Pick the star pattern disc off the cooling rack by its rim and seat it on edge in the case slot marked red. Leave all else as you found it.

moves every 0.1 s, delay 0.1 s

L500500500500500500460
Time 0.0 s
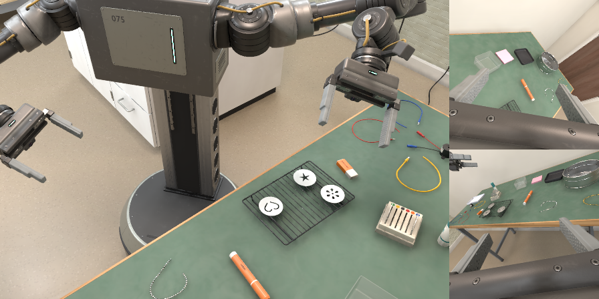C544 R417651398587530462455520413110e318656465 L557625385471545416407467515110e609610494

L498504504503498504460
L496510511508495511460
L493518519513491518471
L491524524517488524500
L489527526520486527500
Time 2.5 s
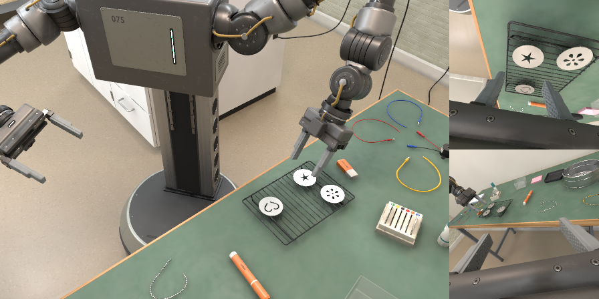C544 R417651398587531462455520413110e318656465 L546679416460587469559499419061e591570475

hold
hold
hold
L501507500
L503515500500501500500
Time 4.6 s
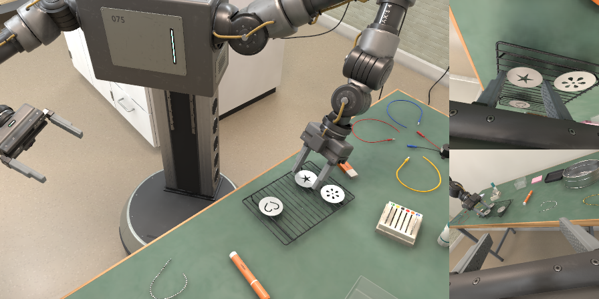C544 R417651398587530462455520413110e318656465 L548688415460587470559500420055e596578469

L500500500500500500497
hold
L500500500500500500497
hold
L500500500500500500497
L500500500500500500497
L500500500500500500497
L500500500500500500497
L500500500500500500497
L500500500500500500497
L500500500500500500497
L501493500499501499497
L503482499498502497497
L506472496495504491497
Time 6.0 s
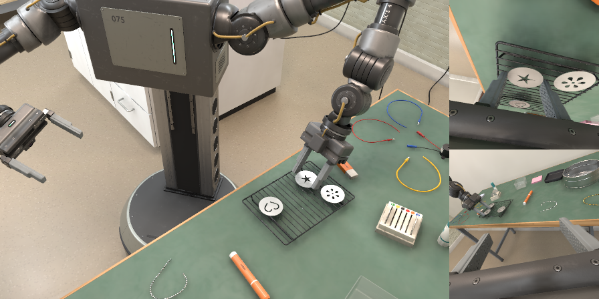C544 R417651398587531462455520413110e318656465 L548688415460587470559500419054e596578470

L510469493491508483497e476464507
L516470489489512475500e473465504
L522474485489514472500e480475504
L526478482491514470500e489488502
L531481480492514469500e494494496
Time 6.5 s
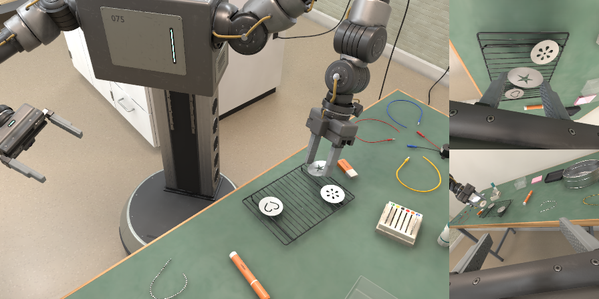C544 R417651398587530462455520413110e318656465 L554674411482591462542472414054e586563474

L533485478494514469500e497499488
L536487476496514468500e495499479
L536491476498513468500e497503471
L537494475500513467500e492502463
L538497475502512467500e487502455
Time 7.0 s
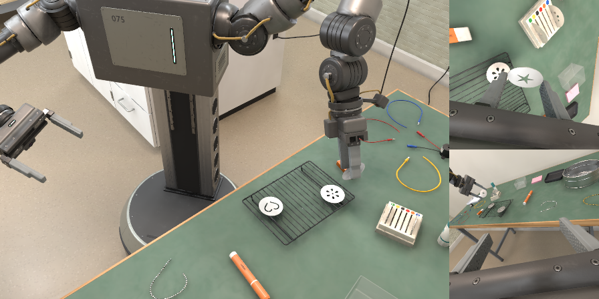C544 R417651398587530462455520413110e318656465 L571667399522585452496452412054e583563464

L538500476504511467500e486507450
L535502478505510467500e484510445
L533505480507509467500e482517439
L530507483509508467500e477523434
L525509486509507469500e470527433
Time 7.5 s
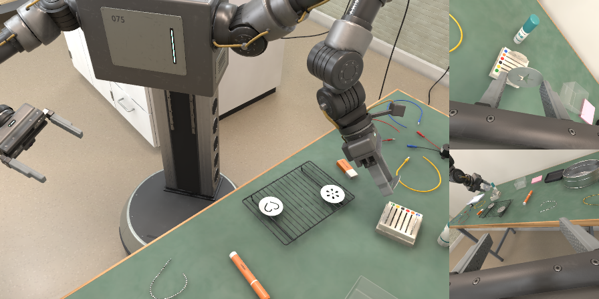C544 R417651398587531462455520413110e318656465 L587667389553569451460469414054e577566444

L519511489509505474500e463527436
L514514491507503480500
L509513494505502488500
L505508499502501494500
hold
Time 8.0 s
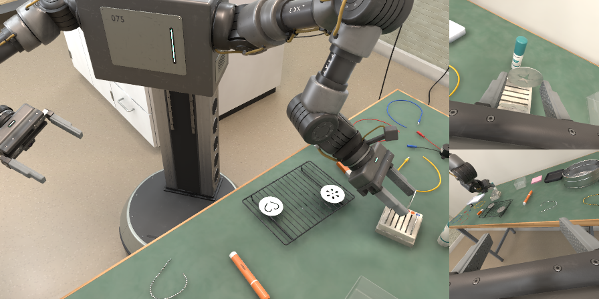C544 R417651398587531462455520413110e318656465 L595672383573550454447499415054e562578418

hold
hold
L501508500
L502517500
L503522500
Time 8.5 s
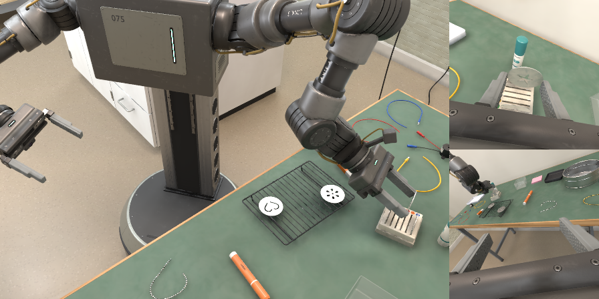C544 R417651398587530462455520413110e318656465 L596674383573549454447500415054e561580416

L502520500
L500515501
L499510501
hold
hold
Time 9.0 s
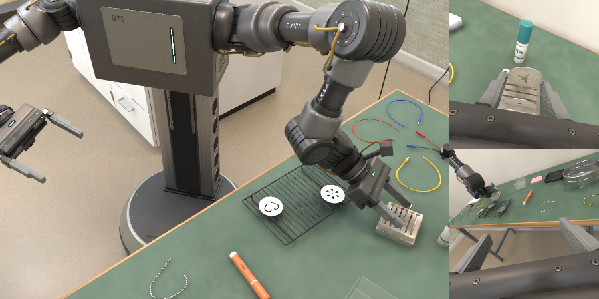C544 R417651398587531462455520413110e318656465 L596682383573550454447500415054e560588410

hold
L501502501500500500509
L501504501
L501505500
L500505500501500501500
L501503500503499505500
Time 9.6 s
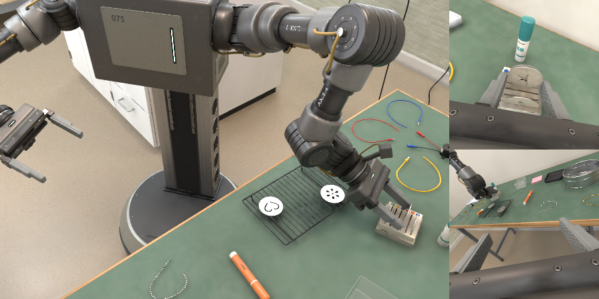C544 R417651398587531462455520413110e318656465 L597684383573550454447500415054e560590409

L501502500506499510500
L501501500509500515500
L500502501510501518500
L498502501511501519500
L497502500511500519500
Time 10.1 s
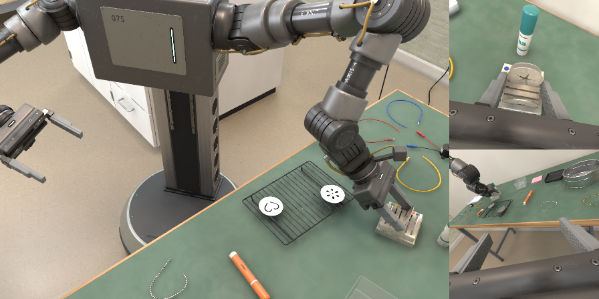C544 R417651398587530462455520413110e318656465 L597685384564566460447500415055e577584426

L497501500511500519500
L497501501511500519500
L498501501511501519500
L499502501511500519500
L498501500511500519500
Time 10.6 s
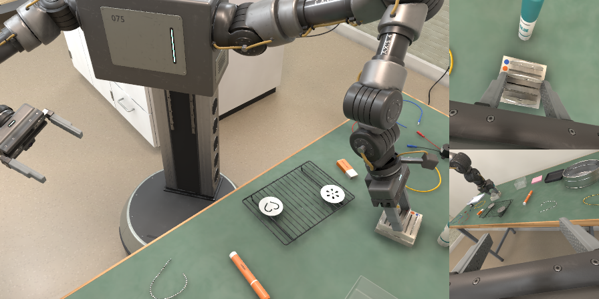C544 R417651398587530462455520413110e318656465 L596686384540588475447500415055e589584442

L498502501511500519500
L499501501511500518500
L499502501511500517500
L499501500507500511500
L499500500503500505500
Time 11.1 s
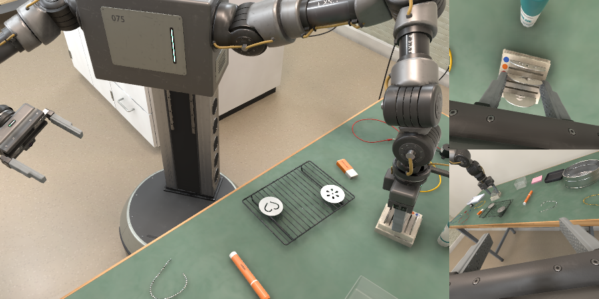C544 R417651398587530462455520413110e318656465 L596686384510599493447500415055e591587443

hold
hold
hold
hold
L500500500500500500520
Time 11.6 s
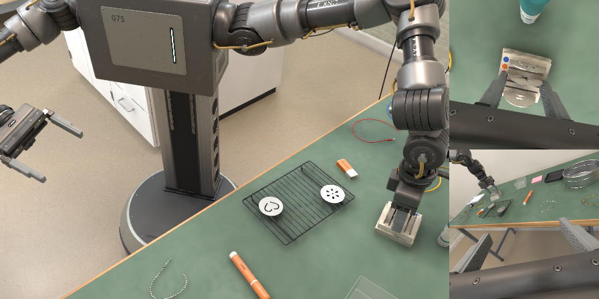C544 R417651398587531462455520413110e318656465 L595686384506600496447500415054e591588442

L500500500
hold
hold
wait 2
L500497500
L500492501
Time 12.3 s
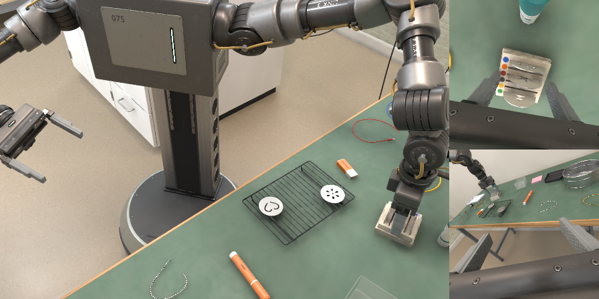C544 R417651398587531462455520413110e318656465 L595686384506600496447500415074e591587442

L500485501499500498500
L499479501497500495500
L497473502495500491500
L494469503493500488500e492475515
L491469505492500486500e490473516
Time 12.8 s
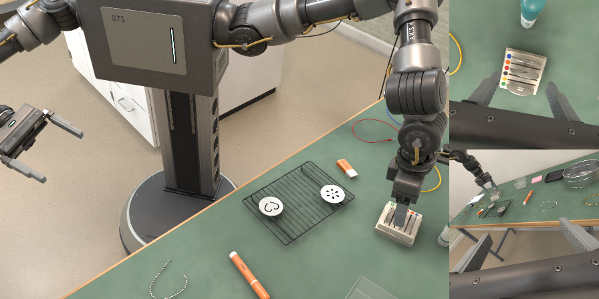C544 R417651398587531462455520413110e318656465 L595677384514599491447500415074e590582446

L488471508492500486500e488474514
L486476509492500487500
L486481508493500489500
L490488506496500492500
L495495503
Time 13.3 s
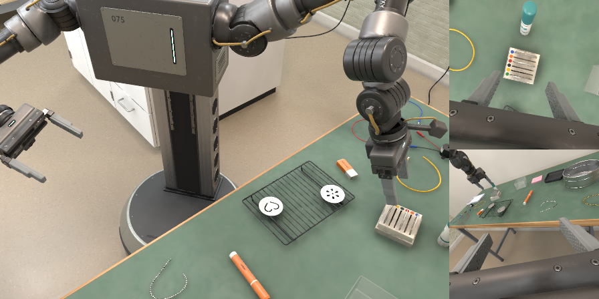C544 R417651398587530462455520413110e318656465 L589665388534591478447500415074e585571452

L498499501500500499500
L500501500
hold
hold
hold
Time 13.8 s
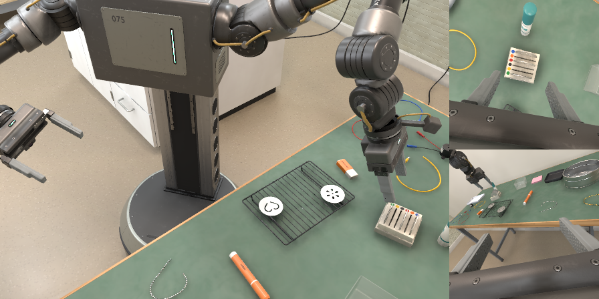C544 R417651398587531462455520413110e318656465 L588665389536591478447500415074e584569452

hold
hold
hold
hold
hold
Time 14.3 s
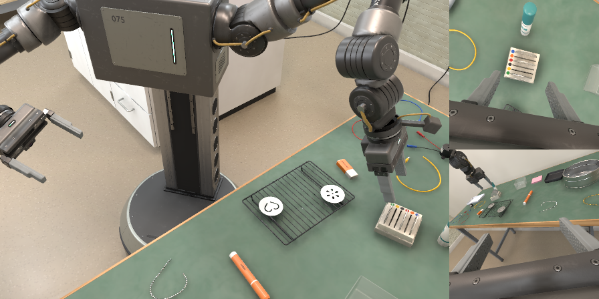C544 R417651398587531462455520413110e318656465 L588665389536591478447500415074e584569452

hold
